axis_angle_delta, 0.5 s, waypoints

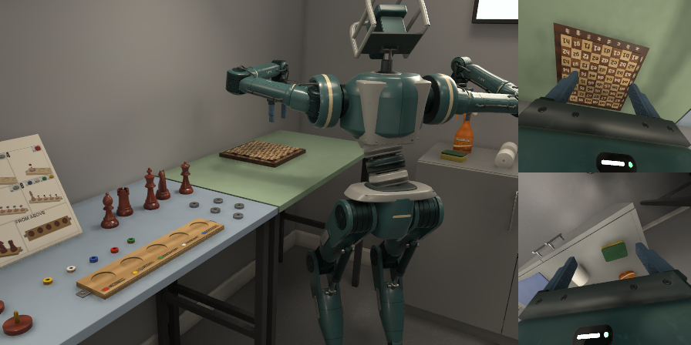R 260 -441 1013, 1 -1 -100, 87 50 0, 106. L 452 267 984, 0 0 -100, -72 69 0, 90. Base. Camera -1450 742 1373, 93 -19 -31, -20 -98 2

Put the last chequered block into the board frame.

right position: 0.0 0.0 0.0; gripper: 11.0
left position: 0.7 -1.0 7.6; rotation: 0.76 -0.64 -0.06 0.7; gripper: 11.0
base: 0.0 0.0 0.0
